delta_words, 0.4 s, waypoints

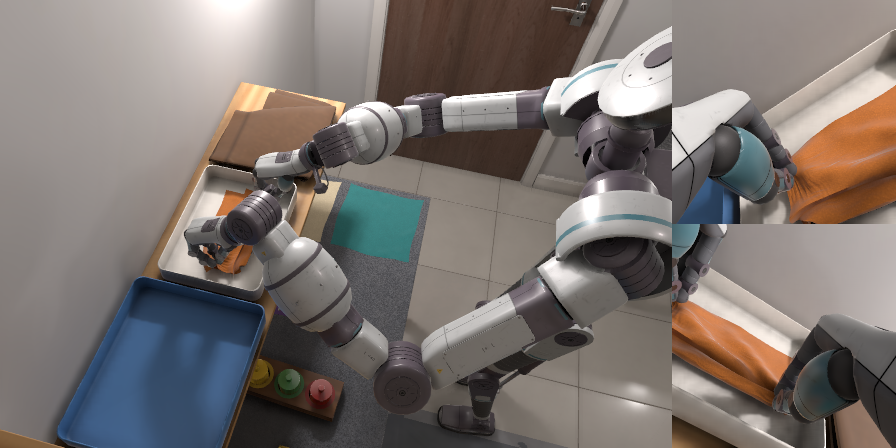R -121 1141 885, -18 98 0, -96 -18 23, 0, tips 21 50 153, 26 63 154, 4 61 155. L -231 1134 706, -1 100 0, 97 1 -24, 0, tips 19 -49 153, 29 -58 153, 6 -60 154. Base. Camera 1522, 3 82 58, 100 -4 0

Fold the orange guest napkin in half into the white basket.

R left 1 tipaway 0 open 1t504532486i503482492m503489494 L down 1 tipaway 0 open 33t502521501i501472502m500469501 B500500500
